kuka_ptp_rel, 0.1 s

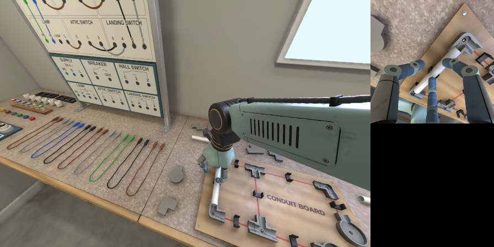R joints -28 -7 113 -7 62 121, 332 159 57, 0 -1 -100, 0 -100 1, 42, tips 0 -25 147, 26 16 150, -27 15 151. Torso joints 79. Base. Camera 87 224 483, 75 12 -65, 16 -99 0

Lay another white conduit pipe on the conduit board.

PTP_REL {A1 1.06, A2 2.85, A3 -3.97, A4 0.43, A5 1.01, A6 -10.08}
GRIP(36.8)
SET_middle({middle_x 1.8, middle_y -0.5, middle_z -0.8})
